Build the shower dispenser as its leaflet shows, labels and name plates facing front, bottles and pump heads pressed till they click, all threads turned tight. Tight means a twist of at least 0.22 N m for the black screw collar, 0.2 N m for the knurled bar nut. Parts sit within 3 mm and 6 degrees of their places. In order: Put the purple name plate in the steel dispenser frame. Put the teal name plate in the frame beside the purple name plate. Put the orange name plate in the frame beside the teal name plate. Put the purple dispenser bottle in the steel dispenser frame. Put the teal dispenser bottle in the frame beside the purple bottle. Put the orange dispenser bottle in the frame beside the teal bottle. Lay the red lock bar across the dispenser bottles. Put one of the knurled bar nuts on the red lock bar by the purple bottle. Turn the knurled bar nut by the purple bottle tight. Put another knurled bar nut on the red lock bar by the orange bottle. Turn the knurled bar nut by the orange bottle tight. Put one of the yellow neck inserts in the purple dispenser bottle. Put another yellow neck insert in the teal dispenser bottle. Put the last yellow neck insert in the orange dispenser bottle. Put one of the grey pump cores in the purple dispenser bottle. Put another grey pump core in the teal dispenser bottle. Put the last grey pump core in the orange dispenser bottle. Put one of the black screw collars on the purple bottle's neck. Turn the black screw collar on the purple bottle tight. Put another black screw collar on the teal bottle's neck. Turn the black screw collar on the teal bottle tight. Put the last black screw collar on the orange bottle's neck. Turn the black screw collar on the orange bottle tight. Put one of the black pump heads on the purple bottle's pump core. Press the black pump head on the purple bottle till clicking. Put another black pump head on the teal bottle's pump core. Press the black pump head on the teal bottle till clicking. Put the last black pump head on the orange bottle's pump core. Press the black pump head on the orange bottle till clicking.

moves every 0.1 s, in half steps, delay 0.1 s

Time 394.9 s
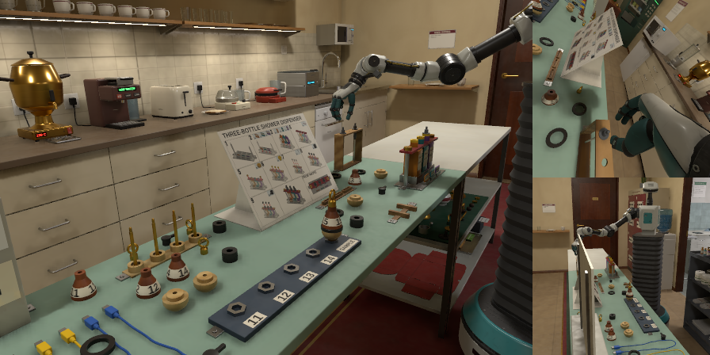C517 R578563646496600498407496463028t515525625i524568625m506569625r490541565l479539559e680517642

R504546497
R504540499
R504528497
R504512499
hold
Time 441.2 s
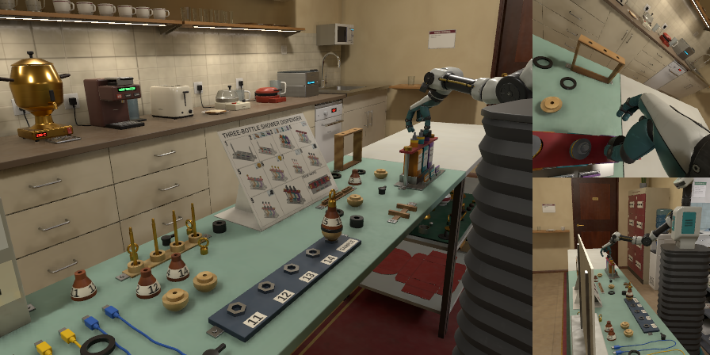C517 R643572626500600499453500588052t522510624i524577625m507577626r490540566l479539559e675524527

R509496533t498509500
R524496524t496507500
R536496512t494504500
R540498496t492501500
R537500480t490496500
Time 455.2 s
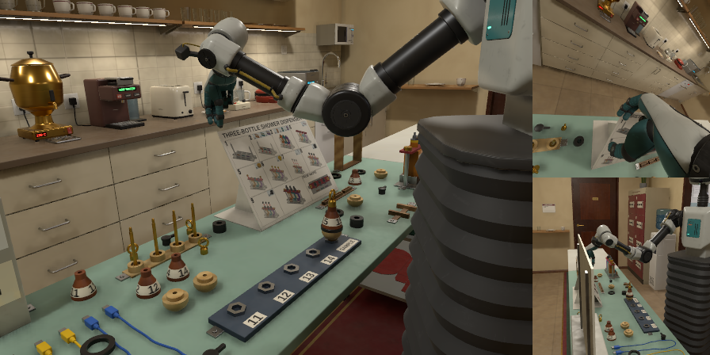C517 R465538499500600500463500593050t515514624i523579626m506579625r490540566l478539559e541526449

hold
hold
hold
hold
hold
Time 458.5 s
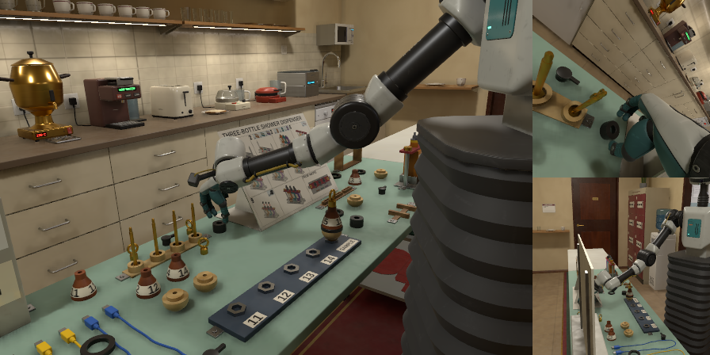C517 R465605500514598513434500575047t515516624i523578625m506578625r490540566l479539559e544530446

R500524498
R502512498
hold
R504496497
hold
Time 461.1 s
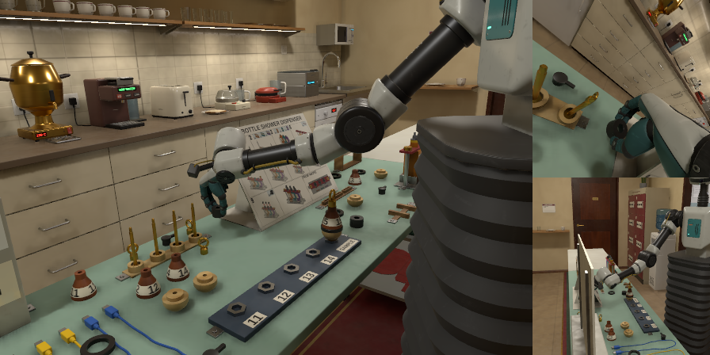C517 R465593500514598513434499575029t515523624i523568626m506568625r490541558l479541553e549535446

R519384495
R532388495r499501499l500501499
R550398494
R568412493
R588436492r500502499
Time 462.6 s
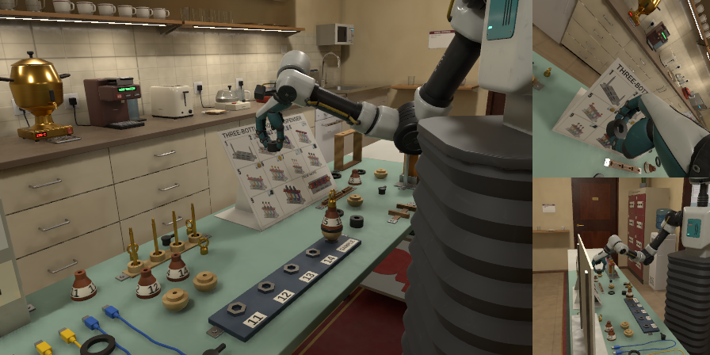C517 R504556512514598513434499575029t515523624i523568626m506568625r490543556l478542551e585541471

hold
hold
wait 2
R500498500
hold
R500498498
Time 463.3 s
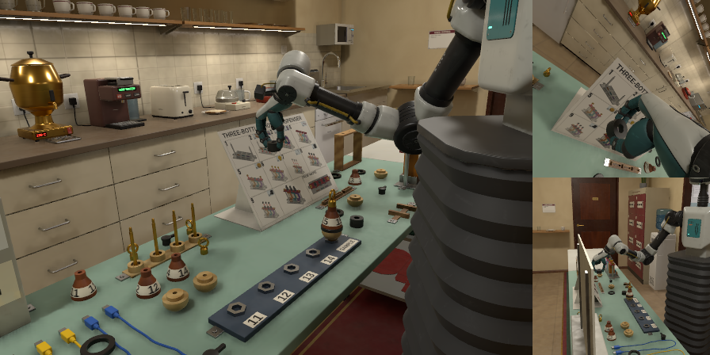C517 R504556512514598513434499575029t515523624i523568626m506568625r490543556l478542551e585541472

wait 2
B499499499
B495497497
B489493494
B483489490
B478485486
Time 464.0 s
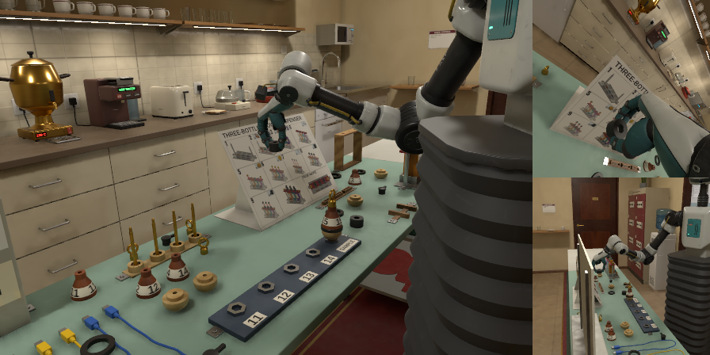C517 R508556515515598513435500576029t515523624i523568626m506568625r490543556l478542551e592541474

B472482483
B467479481
B464477479
B462476477
B459475475
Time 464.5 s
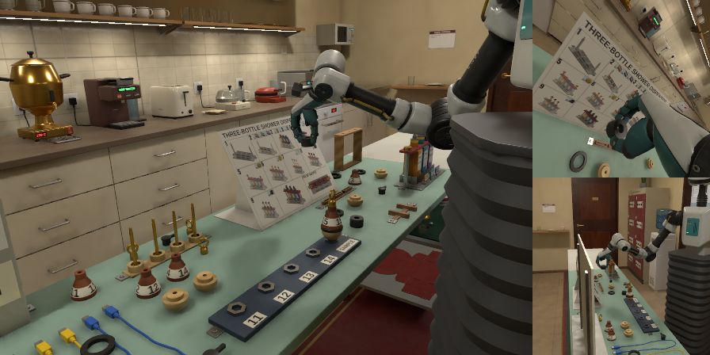C517 R535556528515598512440499580029t515523624i523568626m506568625r490543556l478542551e616541482

B458474474
B458473474
B458473475
B459474476
B462476477
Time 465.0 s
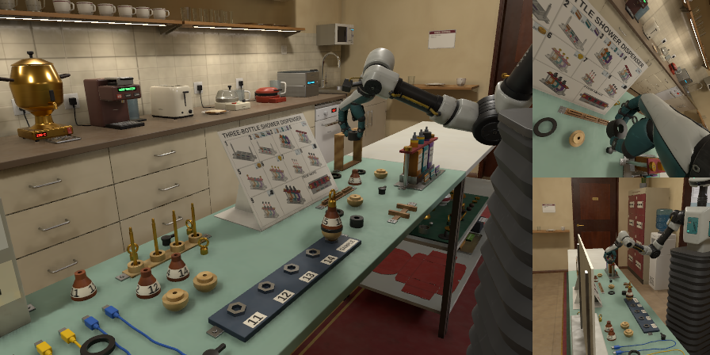C517 R573556543516598511447499585029t515523624i523568626m506568625r490543556l478542551e649541489

B465478479
B468480481
B473483484
B478485486
B484489490
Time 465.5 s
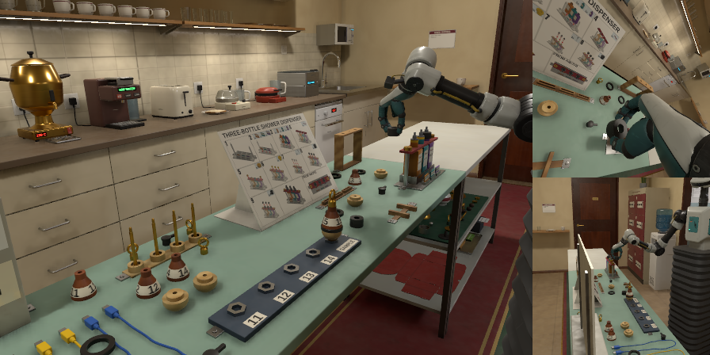C517 R603556551517598510453499588029t515523624i523568626m506568625r490543556l478542551e673541493

B489493493
hold
hold
hold
hold
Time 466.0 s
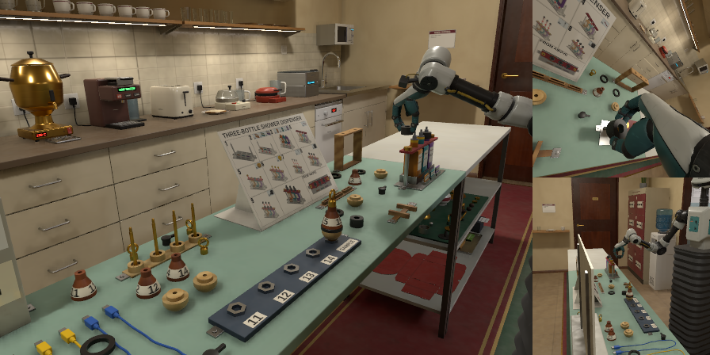C517 R609556553517598509455499589029t515523624i523568626m506568625r490543556l478542551e677541493

hold
hold
hold
Rm499490497
hold
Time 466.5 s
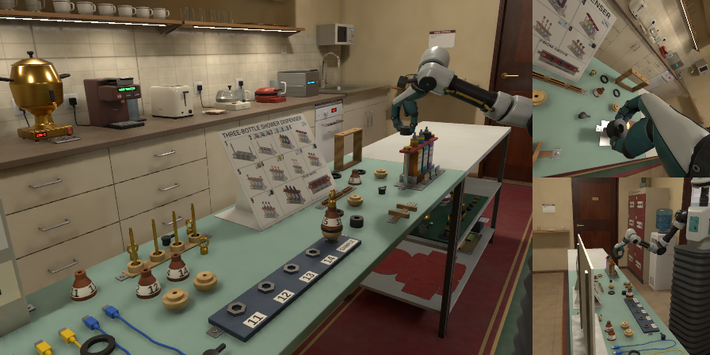C517 R609556553517598509455499589029t515523624i523568626m506568625r490543556l478542551e677541493

hold
hold
R500494498500486500500
R502490498500470500500
R502488498500462500500
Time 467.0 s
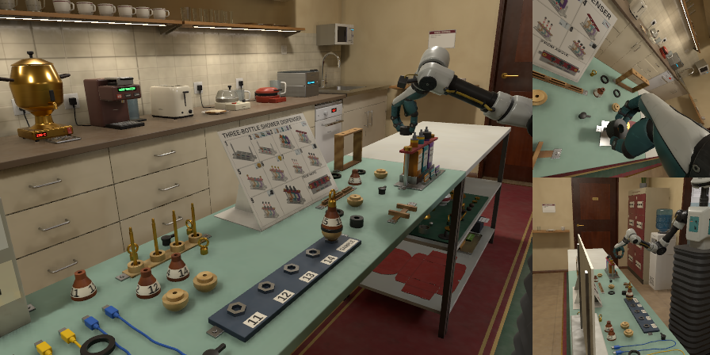C517 R609555553516598511447499585029t515523624i523568626m505567625r490543556l478542551e681539495

R501490496500462500500
R501490496500462500500
R499490496500462500500
R499488496500462500500
R499490496500466502500
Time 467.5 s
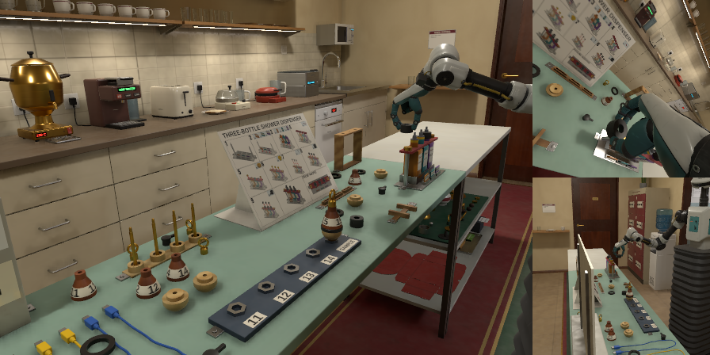C517 R609554553512598516422500563029t515523624i523568626m505567625r490543556l478542551e694530504

R500492498498478502500
hold
R498496498500498500500
hold
Rt501521494
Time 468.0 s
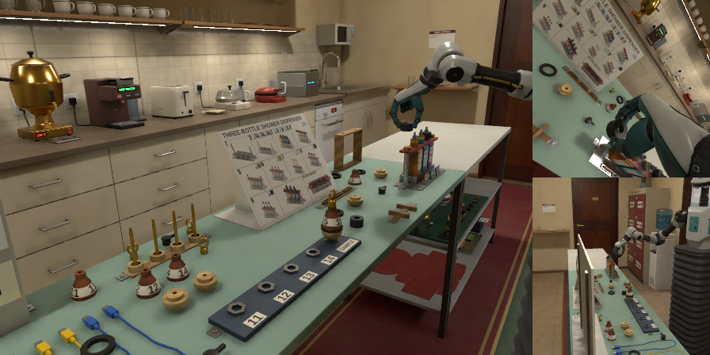C517 R609553553510598517416499554029t515523624i523568626m505567625r490543556l478542551e699525508

B500498495
B499493482
B498486464
R504498501 B498479448
B497475438
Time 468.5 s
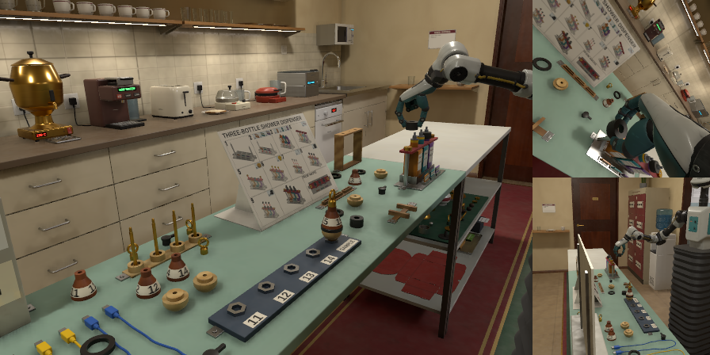C517 R621553560512598516420499560029t515524624i523568626m505568625r490543556l478542551e711525509

B497475437
B497477443
B498482456
B499490474
hold
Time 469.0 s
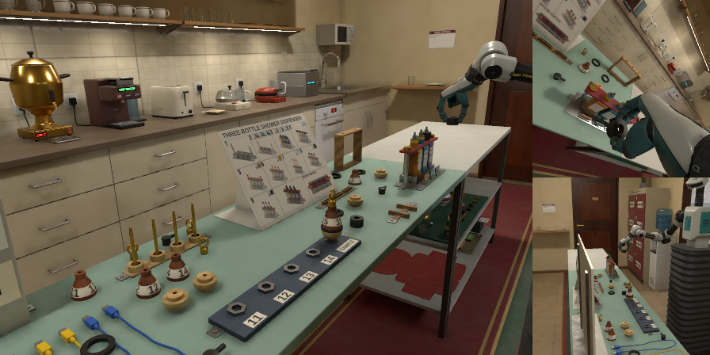C517 R659553575514598513433499575029t515524624i523568626m505568625r490543556l478542551e734525508

hold
hold
hold
hold
hold
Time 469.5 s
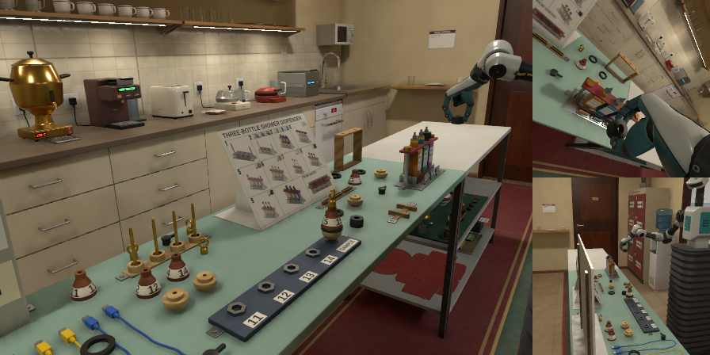C517 R659553575514598513434499575029t515524624i523568626m505568625r490543556l478542551e734525508

hold
hold
hold
hold
hold
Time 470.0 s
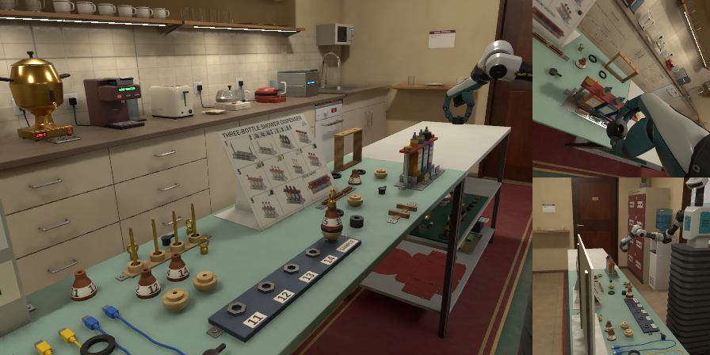C517 R659553575514598513434499575029t515524624i523568626m505568625r490543556l478542551e734525508

R490498516500494500500
R479496534500486500500
R466496552500478500500
R460496565500472500500
R457496572500466500500
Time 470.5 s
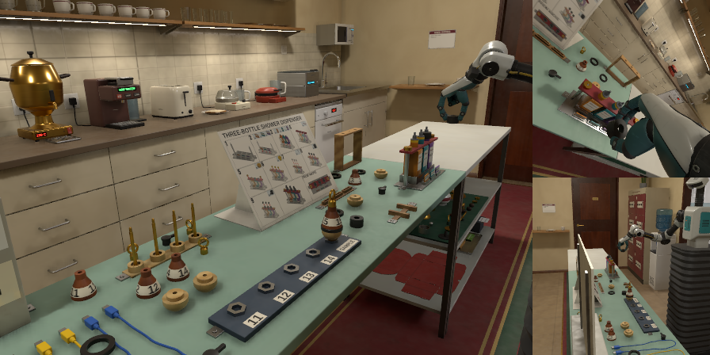C517 R654553585512598515424500565029t515524624i523568626m505568625r490543556l478542551e723528511

R457494574502464500500
R457496574502464500500
R459498572502464500500
R465512558502468502500
R475526543502474502500
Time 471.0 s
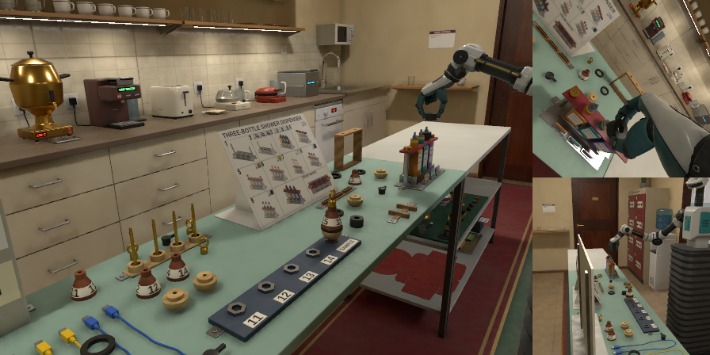C517 R644553602508598517409500542029t515524624i523568626m505568625r490543556l478542551e701524519

R487534522502484500500
R495528505502490500500
R502516498
R501504496
hold
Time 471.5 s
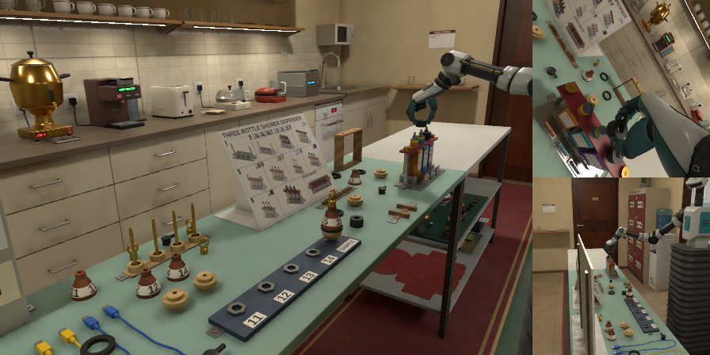C517 R641560606506598519405500531029t515524624i523568626m505568625r490543556l478542551e696522520

hold
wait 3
R501494496
hold
hold
R501496496
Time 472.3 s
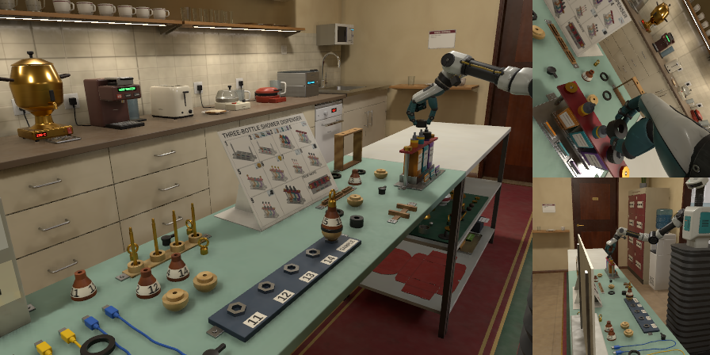C517 R641560606506598519405499532029t515524624i523568626m505568625r490543556l478542551e696522520

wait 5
R501512494
R501528492
R501534492
R499526496
R500520498
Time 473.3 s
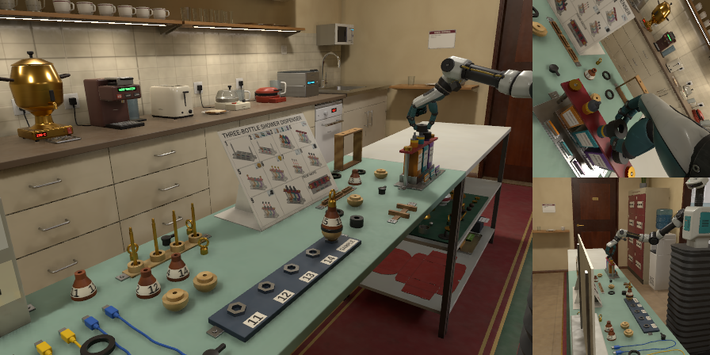C517 R642566605506598519405500532029t515524624i523568626m505568625r490543556l478542551e695524519

R499516496
R499512496
R501514496
R502512498
R500508498500502500500
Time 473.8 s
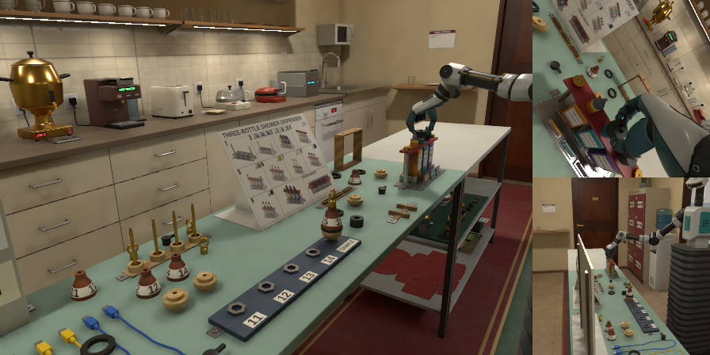C517 R642571605506598519405500532029t515524624i523568626m505568625r490543556l478542551e694525518

R499504496500516500500t501521494i499487496m501490497
R499500496500530500500
R499500496500538500500
R499500496500540500500
R499500496500540500500t505521495
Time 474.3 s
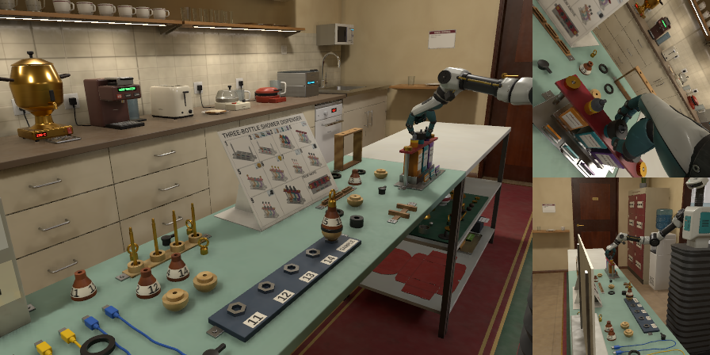C517 R641572606509598517415499552029t512524624i524567625m507568626r490543556l478542551e693528515

R499500496500538500500
R501500496500526498500
R501500496
hold
Rt506522494
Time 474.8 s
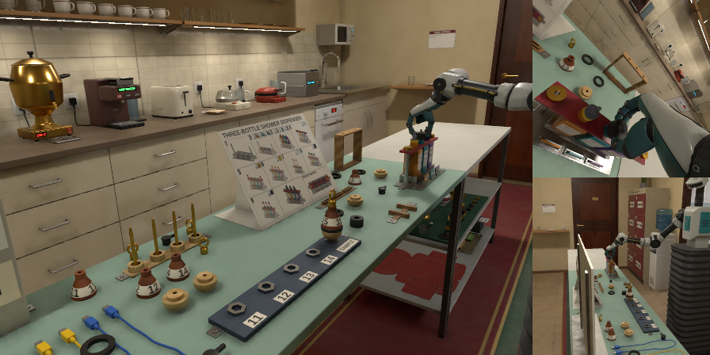C517 R641572606513598515426499567029t513523624i524566625m507568626r490543556l478542551e691530513

R501500496500500500500
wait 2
Rt503511498i499494499m500495499
Rt499500500i500499500m500499500
Rt500498500i500502500m500502500
Rt500496500i500504500m500504500
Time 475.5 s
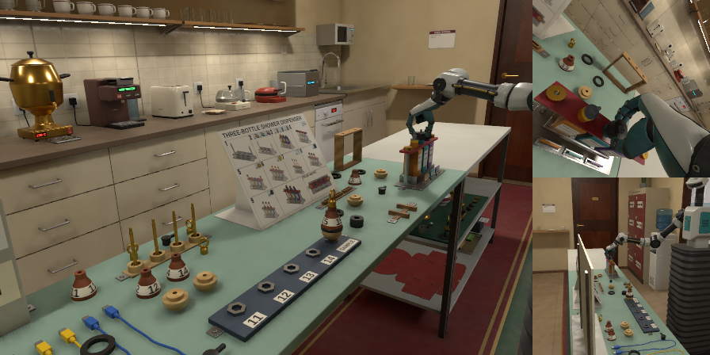C517 R641572606512598516425499567031t513522624i525567626m507569626r490543556l478542551e691530513

Rt501492500i500510500m500510499r500499502l500499501
Rt501494500i499509500m500509499r500497503l500500503
R501494496t501498500i499505500m500505499r500499505l500499504
Rr500499503
R498494500494500503500m499499500r500500502l501498505
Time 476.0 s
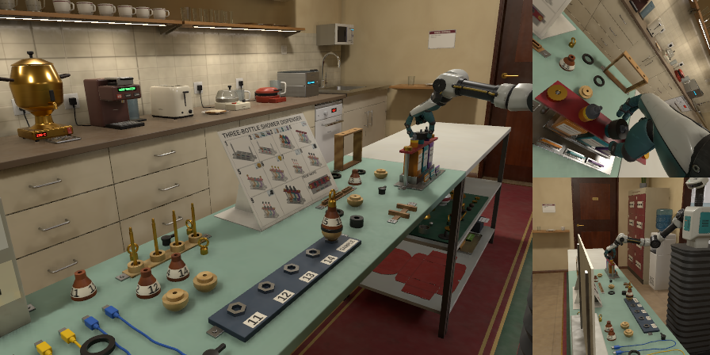C517 R641572606513598515426499567047t514515624i524577625m507579625r490541560l478541554e691530513

R495492509487500510500r500499505l501498503
R492488515481500517500l501499503
R490488516479500520500r500500504
R483490507482500515500l500500501
R473490496r500500501l500500501
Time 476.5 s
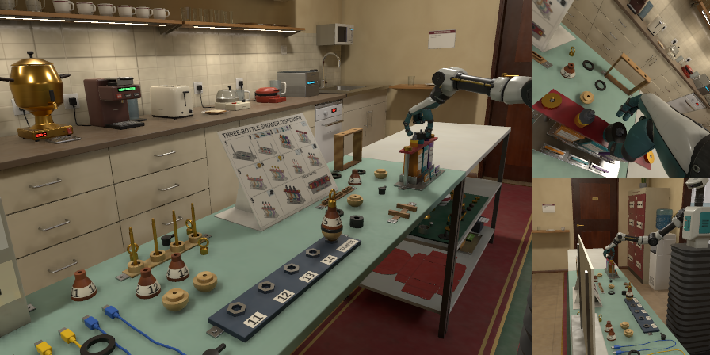C517 R639572608502600502426500567051t515512624i524577625m506578625r490540566l479539559e687523519

R465492494t501507500
R460492502t502511500
R464492518t502514500
R477492532t499516499
R496494537t495516498
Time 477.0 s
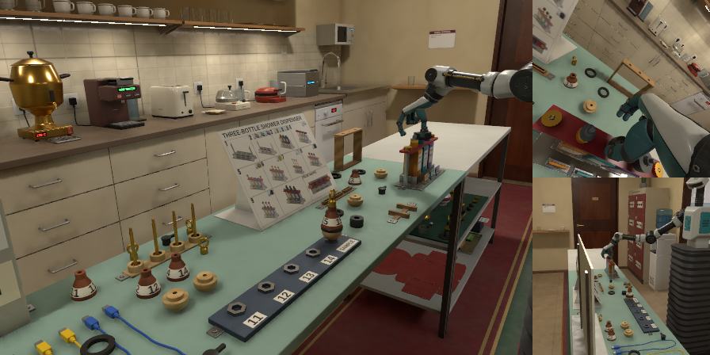C517 R632571609500600499426501567051t521511625i524577625m506578625r490540566l479539560e677516521

R516496536502500500500t492511498
R532496523t492505499
R539496506t495500500
R537496488t499494501
R530496471t500492501
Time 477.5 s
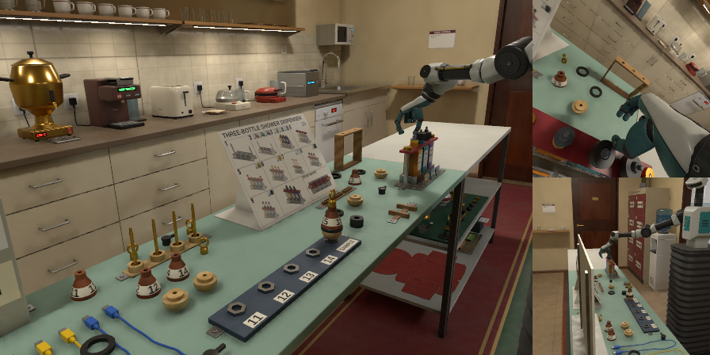C517 R637571616500600499426500567036t513526623i524577625m506578625r490540566l479539560e678510525

R518496461t502490502
R502498453t504488502
R485498458t507489502
R468500467t509494501
R459498484t510499500
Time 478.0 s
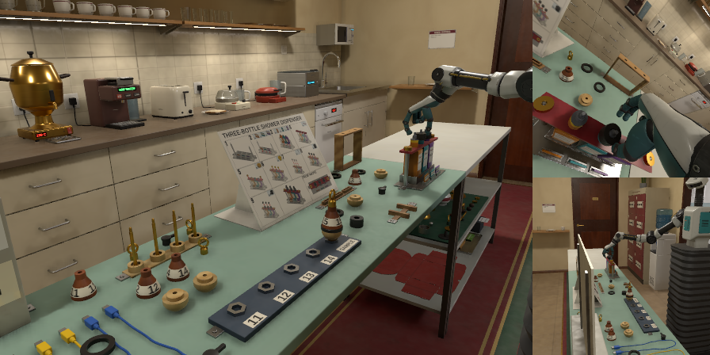C517 R639571609500600500426500567052t510510625i524577625m506578625r490540566l479539560e687522519

R458496501t508504500
R464496518t505508500
R477496530t502511500
R494494535t498513500
R511494533t495511499
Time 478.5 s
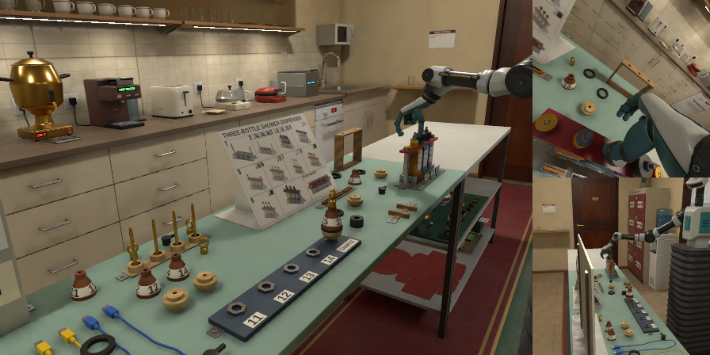C517 R631572611500600499426501567051t524511625i524577625m506578625r490540566l479539560e675512523

R528494524t493507499
R538496510t491502500
R544498495t490497500
R539500475t490493501
R526500461t493488501
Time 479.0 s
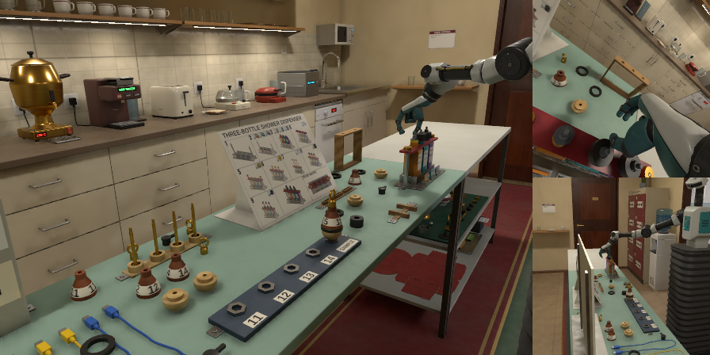C517 R637571616500600500426500567034t515528623i524577625m506578625r490540566l479539560e680512524

R506500452t498486502
R489498455t502487501
R472498464t507491501
R460498480t509496501
R457498499t510501501
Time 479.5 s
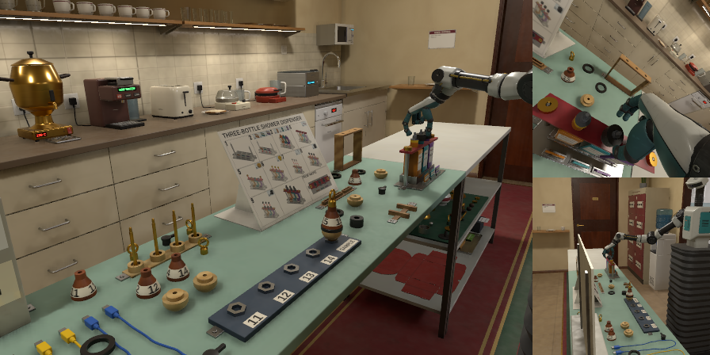C517 R638572608500600500426501567054t508508624i524577625m506578625r490540566l479539560e686522519

R462496514t509507501
R474496529t506513501
R487496533t501516500
R503496530t496517500
R516494524t494512499
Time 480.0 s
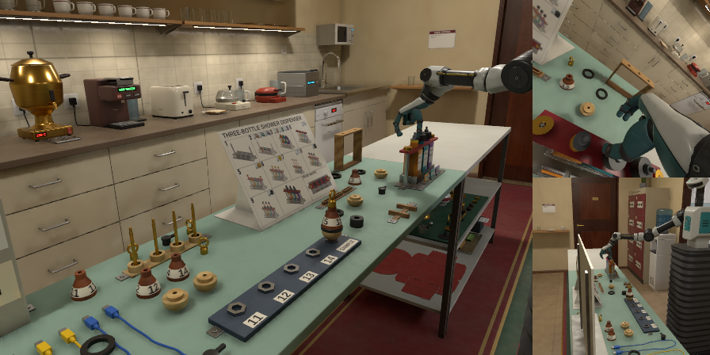C517 R631572612500600499426501567049t525513625i524577625m506578625r490540566l479539560e674510524

R523494517t492507499e480422526
R525494506t490501500e500472514
R526496496t491497500e528530496
R529496489t493494501e544560485
R527496477t496492501
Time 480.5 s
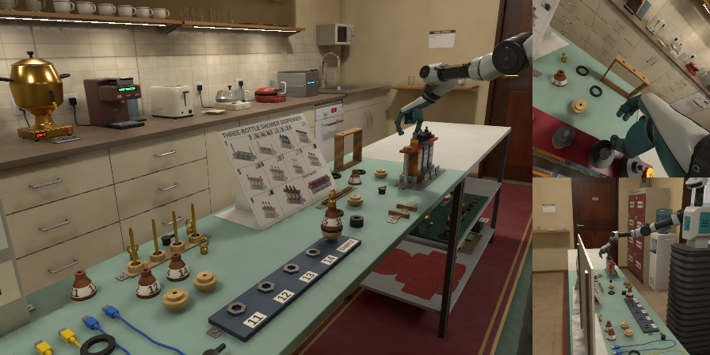C517 R636572616500600500426500567036t513526623i524577625m506578625r490540566l479539560e676508525

R523496466t499490501
R511498456t501489501
R495498456t504490501
R476498463t508492501
R464498476t510497501
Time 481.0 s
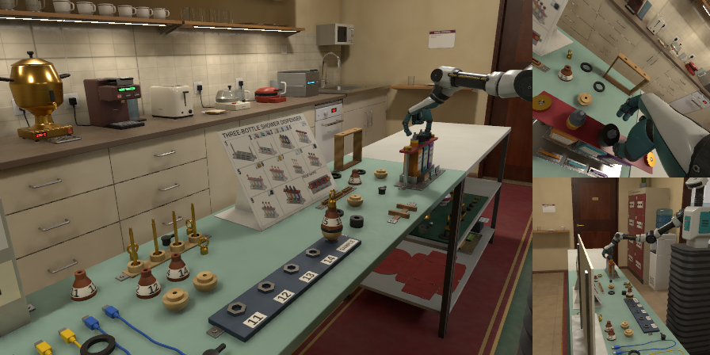C517 R640572610500600500426500567049t507513624i524577625m506578625r490540566l479539560e687522519

R458496493t510502500
R459496509t508507500
R470496525t505511500
R483496533t501514500
R503494534t496515500
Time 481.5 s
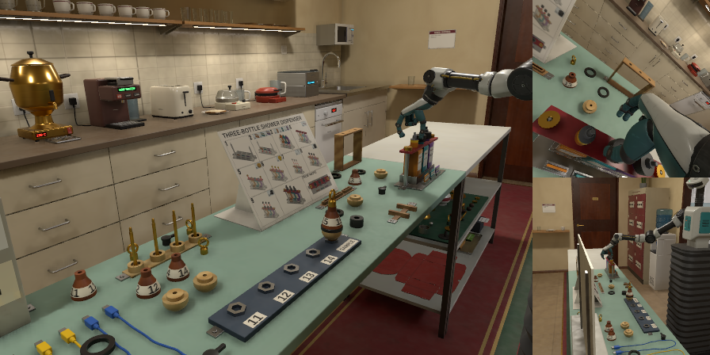C517 R632573610500600499426501567053t523509624i524577625m506578625r490540566l479539560e676514522

R519494527t494511500
R533494519t492507500
R541494503t490500500
R538498486t490495500
R531498469t492491500
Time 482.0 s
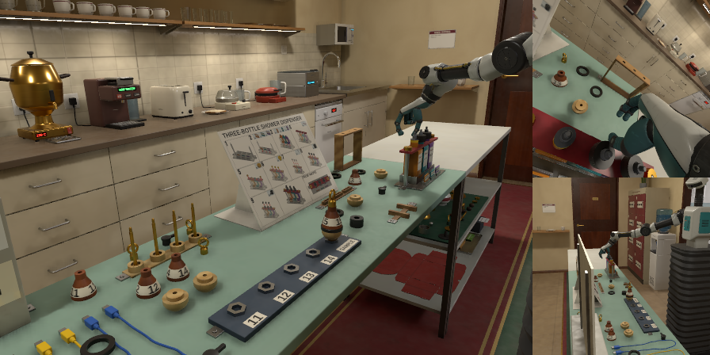C517 R637573616500600500426500567033t515529623i524577625m506578625r490540566l479539560e677509525

R518498459t496487501
R499498454t501486501
R490496463500488500500t505488502
R488494476500474502500t509492502
R501494484500464502500t510498501
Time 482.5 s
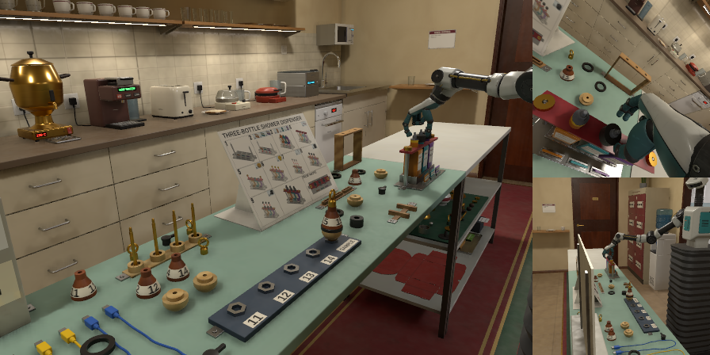C517 R640573609501600500422500563051t508512624i524577625m506578625r490540566l479539560e687520520

R519500479498460500500t508502500
R523504480498460500500t505504500
R516502487500460500500t500505500
R503496493500472502500t498504500
R499494494500486500500
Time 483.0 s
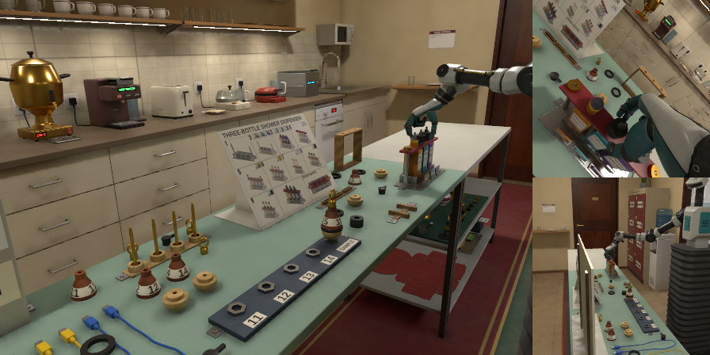C517 R642574606500600500406500534048t517514624i524577625m506578625r490540566l479539560e687514524

hold
hold
R501494496500500500500
hold
hold
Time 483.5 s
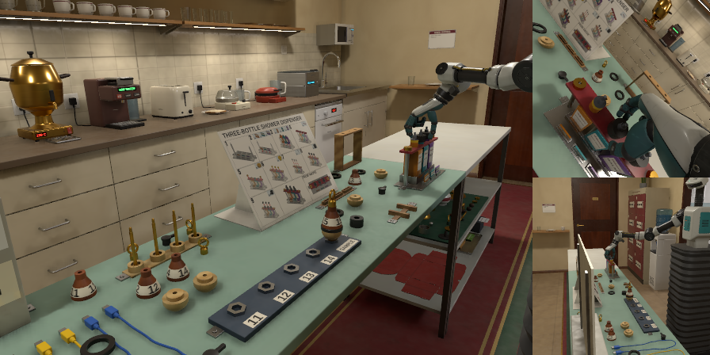C517 R642574606500600500405500531047t515516624i524577625m506578625r490540566l479539560e686513525

Rt500505500i500495500m500495500
hold
Ri500495500m500495500
Rt500504500i500495500m500495500
Rt500504500i500495500m500495500
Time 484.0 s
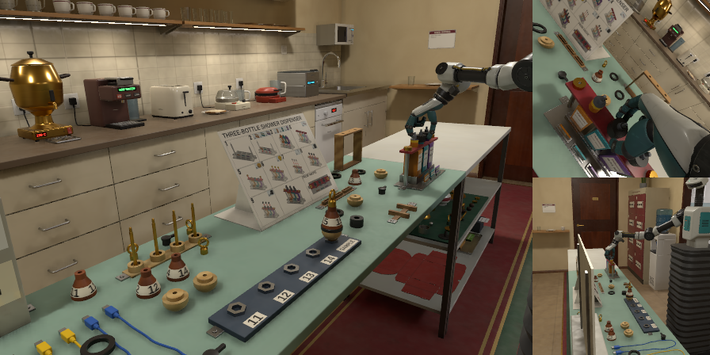C517 R642574606500600500405500531037t515520624i524572626m506572625r490540566l479539560e686513525

Rt500504500i500499500m501500500
Rt500501500
Rt501511497i499493498m500494498r500500499l500500499
Rt502526492i498484496m499485495r500500497l501500497
Rt504538484i497477492m499479491
Rt504538484i497477493r500500497l501501497
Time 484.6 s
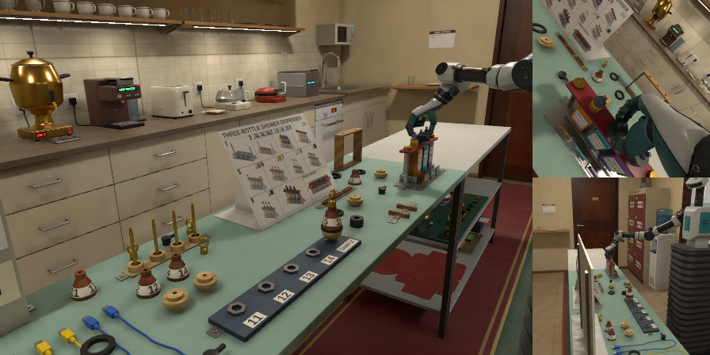C517 R642574606500600499405500531029t516525624i524569625m506569625r490540563l479539557e686513525

Rt504538484m499479492r500500497l501500497
R503494495500504500500m499480492r500500497l500500498
R503496495500520500500t502530489i498482495m499484494r500500497l500500498
R501496496500534500500t502528490i498483495m500485494r500500497l500500498
R501496496502542500500t503532488i498481494m500483493l500501498
R501496496502542500500t506536485i497479493m500481492r500501498l500501498
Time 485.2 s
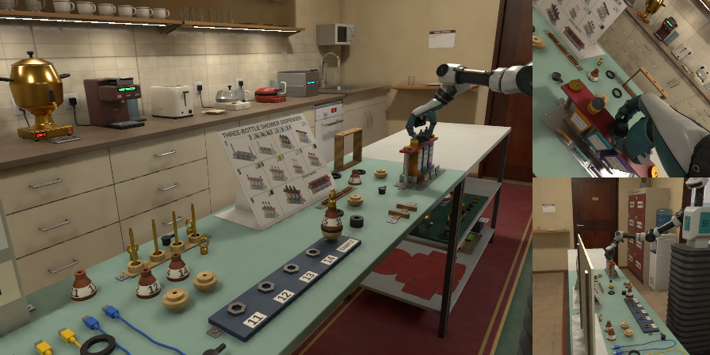C517 R642574606500600499411500545028t513526624i524569626m506570625r490540559l479540553e691520521

R501496496500542500500t508538483i496478492m500479491
R501496496500544500500r500501499l500501499
R501494496500544500500r499501499l500501499
R503494495502544500500t511538484
R504494497500542498500
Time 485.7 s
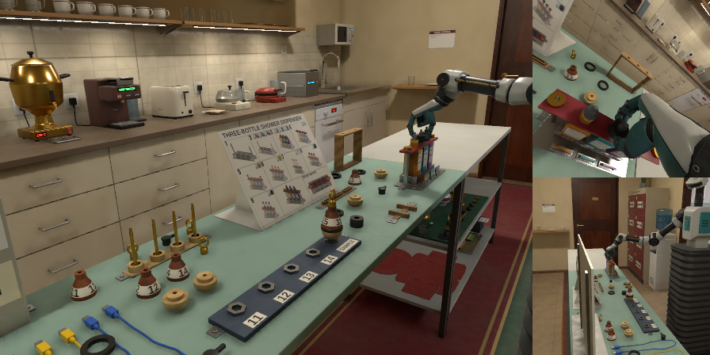C517 R642574606499600499432500574027t509526623i524568625m508570625r490541557l478541551e693528515

R504494497500542498500t514538484m498478491r500501499
R504494497500544498500
R504494497502540498500t516538483m497477490r500502499
R506494497500526498500
Rt519538483i496480493
